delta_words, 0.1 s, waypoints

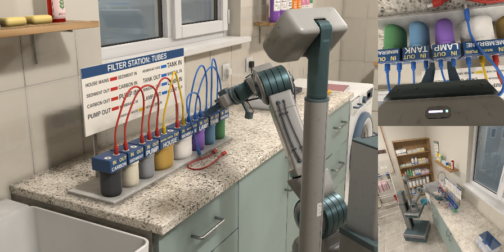R 70 460 1891, -72 54 44, -52 0 -85, 30. Base. Camera 1523, -1 26 96, 100 2 0

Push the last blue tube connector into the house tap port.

R right 35 down 3 near 35 tipaway 0 B500500500
